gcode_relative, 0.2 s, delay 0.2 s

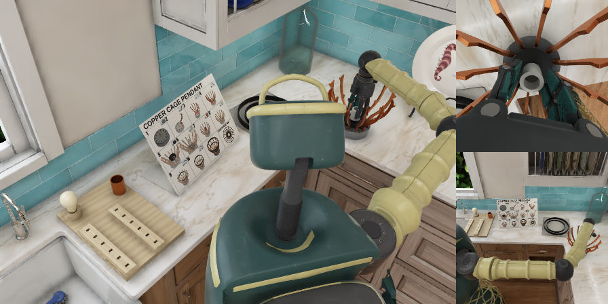R 817 -638 107, 0 0 -100, -100 -8 0, 48. Base. Camera -445 258 1143, 72 -19 -66, -24 -97 1

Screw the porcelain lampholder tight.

G91 G1 X0.3 Y-0.1 Z-0.4 A0.0 B0.0 C22.5 S48.4
